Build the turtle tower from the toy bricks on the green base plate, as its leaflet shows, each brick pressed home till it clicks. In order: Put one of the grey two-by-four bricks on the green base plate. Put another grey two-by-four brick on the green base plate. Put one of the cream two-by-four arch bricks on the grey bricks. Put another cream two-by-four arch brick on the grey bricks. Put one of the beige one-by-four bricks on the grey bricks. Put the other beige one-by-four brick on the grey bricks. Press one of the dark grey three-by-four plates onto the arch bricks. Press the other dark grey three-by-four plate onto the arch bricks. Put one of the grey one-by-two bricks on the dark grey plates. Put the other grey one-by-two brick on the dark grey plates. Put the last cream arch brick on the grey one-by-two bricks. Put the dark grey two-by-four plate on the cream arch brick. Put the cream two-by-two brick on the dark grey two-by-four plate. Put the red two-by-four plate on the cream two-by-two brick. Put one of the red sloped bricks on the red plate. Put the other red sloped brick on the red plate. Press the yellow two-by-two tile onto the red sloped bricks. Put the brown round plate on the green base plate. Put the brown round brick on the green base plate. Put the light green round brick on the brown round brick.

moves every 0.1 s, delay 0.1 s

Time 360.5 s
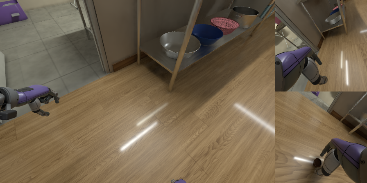C552 R552715245500600500467500594028t515517625i515576626m507544574r490540566e570599196 L416606311501600500473500404027t514482624i515424625m507457574r490459566e381559218 E500552

R500506499
R500503500
hold
hold
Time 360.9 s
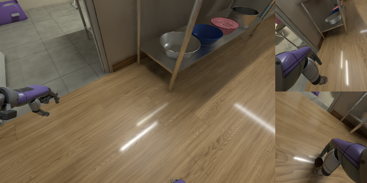C552 R552716245500600500467500594027t514517625i515575626m507544574r490540566e569599198 L416606311501600500473500404027t514482624i515424625m507457574r490459566e381559218 E500552

R500502499
R499502499t500505500i500497500
Rt500507500i500495500
hold
R500502499t501508500i500494500
Rt501508499i500493499
Rt501509499i501492499
Rt501509499i501492499
hold
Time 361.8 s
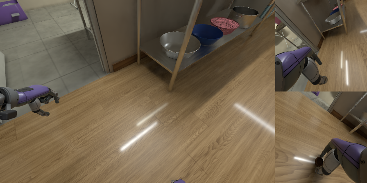C552 R552716244500600499467501594021t514520625i515569625m507543574r490540566e569599198 L416606311501600500473500404027t514482624i515424625m507457574r490459566e381559218 E500552

Ri500496500
Ri500496500
Rt501508499i500496500
Rt501503499i500499500
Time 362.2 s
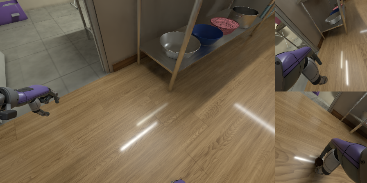C552 R552716244500600499467501594019t514521625i515566625m507543574r490540566e569599198 L416606311501600500473500404027t514482624i515424625m507457574r490459566e381559218 E500552

Rt501510498i501493498m500500499r500500499
Rt502517496i502487496m500500497r500500497
Rt502522494i503482494
Rm500500497r500500497
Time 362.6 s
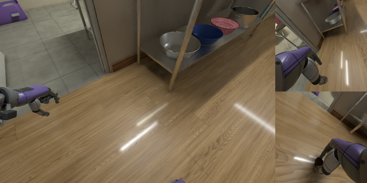C552 R552716244500600500467500594016t515523624i515565625m507544572r490540565e569599198 L416606311501600500473500404027t514482624i515424625m507457574r490459566e381559218 E500552

Rm500500497r500500497
Rt502520495m500500497r500500497
Rm500500497r500500497
hold
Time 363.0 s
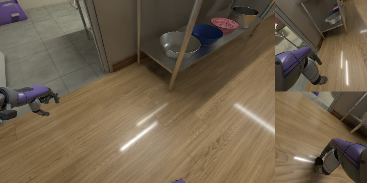C552 R552717244500600500467500594015t515524624i516565625m507544569r490540561e569599198 L416606311501600500473500404027t514482624i515424625m507457574r490459566e381559218 E500552

R500499500m500500497r500501497
R500497500
R500494500m500500497r500501497
R500491500
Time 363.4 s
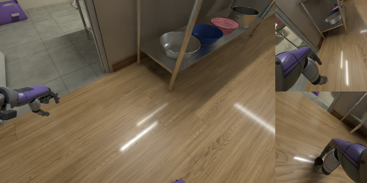C552 R552715244500600500467500594015t515524624i516565625m507544565r490541558e569599196 L416606311501600500473500404027t514482624i515424625m507457574r490459566e381559218 E500552

R500487500
R500484499m500501498r500501499
R500483500
R500484500
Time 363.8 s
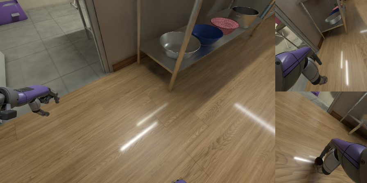C552 R552710244500600500467500594016t515524624i516565625m507544563r490542556e573596190 L416606311501600500473500404027t514482624i515424625m507457574r490459566e381559218 E500552

R500490501
R500496500
hold
hold
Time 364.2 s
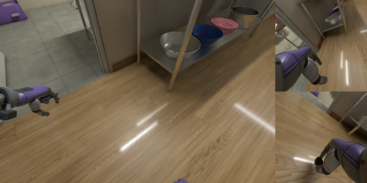C552 R552706244500600500467500594016t515524624i516565625m507545563r490542556e574594187 L416606311501600500473500404027t514482624i515424625m507457574r490459566e381559218 E500552

R501489501
R503477503500501500500
R512464510500503500500
R522457518500504500500
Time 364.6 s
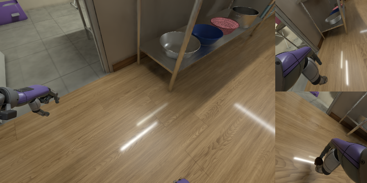C552 R553700245500600500468500595016t515524624i516565625m507545563r490542556e578590182 L416606311501600500473500404027t514482624i515424625m507457574r490459566e381559218 E500552

R531456526501505500500
R536459531501505500500
R539462533500505501500
R540462534500505501500
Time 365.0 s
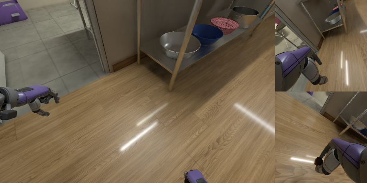C552 R566682256500600500474500597016t515524624i516565625m507545563r490542556e593581183 L416606311501600500473500404027t514482624i515424625m507457574r490459566e381559218 E500552

R538463533500505500500
R536461534500505500500
R529457533500505500500
R520451533500505500500
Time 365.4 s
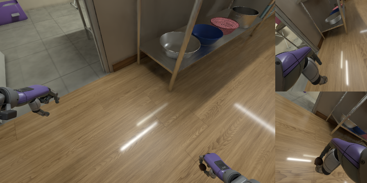C552 R582666270500600500481500598016t515524624i516565625m507545563r490542556e606572190 L416606311501600500473500404027t514482624i515424625m507457574r490459566e381559218 E500552

R507446530500505500500
R495445528500506500500
R485445524500506500500
R479446522500505500500
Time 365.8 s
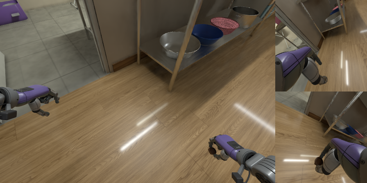C552 R583643283500600500490500599016t515524624i516565625m507545563r490542556e611567194 L416606311501600500473500404027t514482624i515424625m507457574r490459566e381559218 E500552

R477445521500504499500
R477446520500505500500
R476444521500505500500
R476446520500505500500
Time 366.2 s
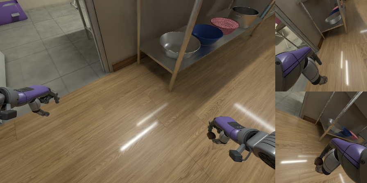C552 R572617293500600500498500600016t515524624i516565625m507545563r490542556e612569203 L416606311500600500473500404027t514482624i515424625m507457574r490459566e381559218 E500552

R476445520500505500500
R476446520500505500500
R477447520500505500500
R480452518500504500500
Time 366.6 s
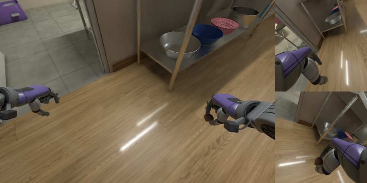C552 R563597300500600501505499600016t515524624i516565625m507545563r490542556e611573226 L416606311500600500474500404027t514482624i515424625m507457574r490459566e381559218 E500552

R484461515500503500500
R489473511500502500500
R494487505
R498495502
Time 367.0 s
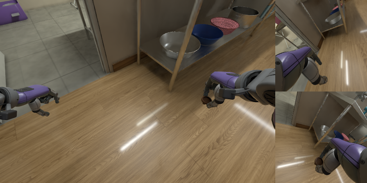C552 R557582305500600501509499600016t515524624i516565625m507545563r490542556e606573242 L416606311500600500473500404027t514482624i515424625m507457574r490459566e381559218 E500552

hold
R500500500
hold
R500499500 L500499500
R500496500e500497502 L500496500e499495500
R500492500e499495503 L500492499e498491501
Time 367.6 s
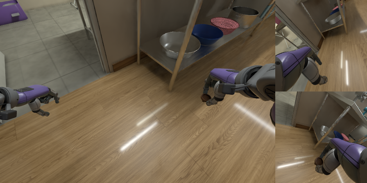C552 R557582306500600501509499600016t515524624i516565625m507545563r490542556e606573242 L416606311501600500474500404027t514482624i515424625m507457574r490459566e380558218 E500552

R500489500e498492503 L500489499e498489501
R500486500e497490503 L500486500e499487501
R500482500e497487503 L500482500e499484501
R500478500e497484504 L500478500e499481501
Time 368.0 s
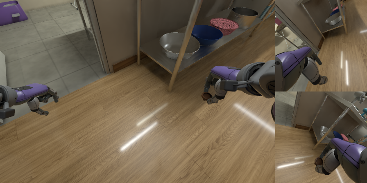C552 R557580306500600501509499600016t515524624i516565625m507545563r490542556e605572244 L416604311501600500473500404027t514482624i515424625m507457574r490459566e380556219 E500552

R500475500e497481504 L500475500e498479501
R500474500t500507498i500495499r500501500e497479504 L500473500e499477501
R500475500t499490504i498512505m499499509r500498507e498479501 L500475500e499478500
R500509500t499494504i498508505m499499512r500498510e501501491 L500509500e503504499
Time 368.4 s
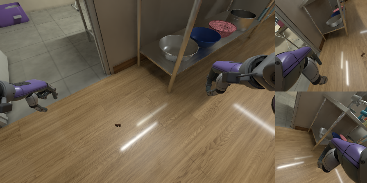C552 R557576308500600501509499600000t516540621i517551621m507545563r490543556e604571247 L416601313501600500474500404027t514482624i515424625m507457574r490459566e379554221 E500552

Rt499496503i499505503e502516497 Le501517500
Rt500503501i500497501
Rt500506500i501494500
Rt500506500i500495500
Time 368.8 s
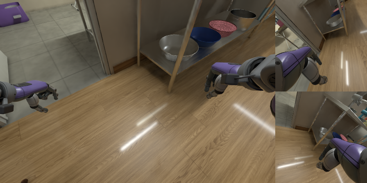C552 R557577307500600501509499600000t515535625i516557626m506544574r490540566e605573246 L416602312501600500474500404027t514482624i515424625m507457574r490459566e379555220 E500552

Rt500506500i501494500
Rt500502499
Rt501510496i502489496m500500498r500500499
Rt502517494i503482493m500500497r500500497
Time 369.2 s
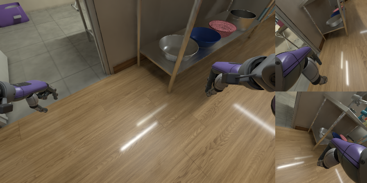C552 R557578307500600501509499600000t515540624i517551625m506544574r490540566e605573246 L416602312501600500473500404027t514482624i515424625m507457574r490459566e379556221 E500552

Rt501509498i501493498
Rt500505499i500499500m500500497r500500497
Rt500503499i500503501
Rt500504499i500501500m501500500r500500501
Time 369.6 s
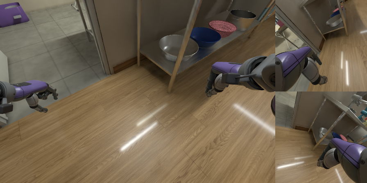C552 R557578307500600501509499600000t514539625i517550625m506544571r490541562e605573246 L416602312501600500473500404027t514482624i515424625m507457574r490459566e379556221 E500552

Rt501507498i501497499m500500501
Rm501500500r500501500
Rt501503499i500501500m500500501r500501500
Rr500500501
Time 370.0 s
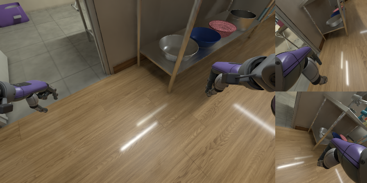C552 R557578307500600501509499600000t514540625i517551625m507544571r490541563e605573246 L416602312501600500473500404027t514482624i515424625m507457574r490459566e379556221 E500552

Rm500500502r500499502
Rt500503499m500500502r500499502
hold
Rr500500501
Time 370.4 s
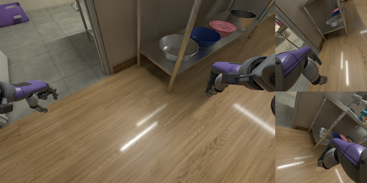C552 R557578307500600501509499600000t514539625i517550625m507544573r490540565e605573246 L416602312501600500473500404027t514482624i515424625m507457574r490459566e379556221 E500552

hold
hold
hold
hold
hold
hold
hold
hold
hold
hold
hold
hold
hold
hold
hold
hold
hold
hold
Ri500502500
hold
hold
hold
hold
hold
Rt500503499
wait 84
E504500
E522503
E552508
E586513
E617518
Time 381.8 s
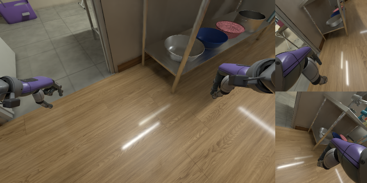C553 R569577297500600501525499597000t514539625i517550625m507544573r490540565e606572229 L431602326501600500458500409027t514482624i515424625m507457574r490459566e380555241 E510553

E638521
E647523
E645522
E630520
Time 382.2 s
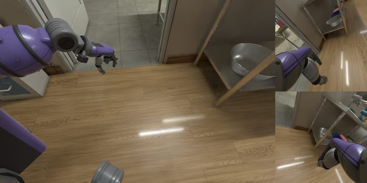C558 R594576255501600501570499572000t514539625i517550625m507544573r490540565e592571178 L487600348500600500419500442027t514482624i515424625m507457574r490459566e401554300 E539558

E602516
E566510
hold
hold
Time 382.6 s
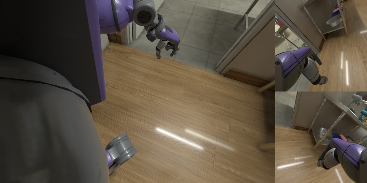C562 R595574214501600500593499536000t514539625i517550625m507544573r490540565e561570145 L538599344500600500402500482027t514482624i515424625m507457574r490459566e440552337 E564562

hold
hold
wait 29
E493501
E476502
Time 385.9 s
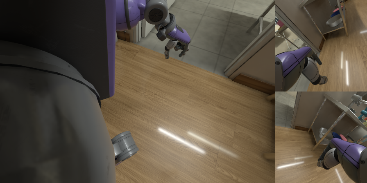C562 R595574213501600500594499534000t514539625i517550625m507544573r490540565e560570144 L540599343500600499401500483027t514482624i515424625m507457574r490459566e441552338 E565562

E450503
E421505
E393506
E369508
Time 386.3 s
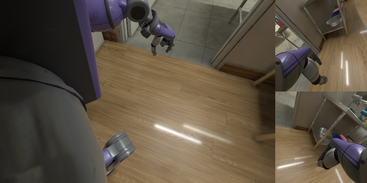C563 R597574234501600501584499554000t514539625i517550625m507544573r490540565e577569159 L515598349500600500407500462027t514482624i515424625m507457574r490459566e420552322 E552563

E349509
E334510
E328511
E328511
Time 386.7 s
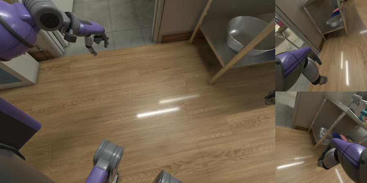C565 R576573292500600501536499593000t514539625i517550625m507544573r490540565e605569220 L442598336501600500448500414027t514482624i515424625m507457574r490459566e382551257 E516565

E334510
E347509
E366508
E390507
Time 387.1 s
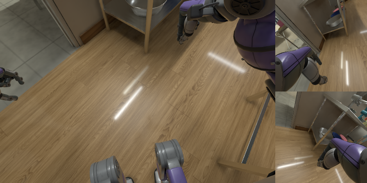C568 R513572329500600501461499592000t514539625i517550625m507544573r490540565e584568297 L387597267500600500522500403027t514482624i515424625m507457574r490459566e398550169 E472568

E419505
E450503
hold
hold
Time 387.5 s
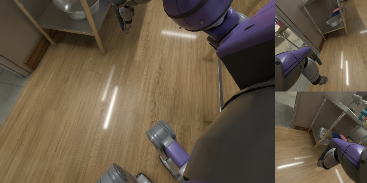C569 R487572329499600501437499578000t514539625i517550625m507544573r490540565e564568318 L382597235500600500548500412027t514482624i515424625m507457574r490459566e419550144 E456569

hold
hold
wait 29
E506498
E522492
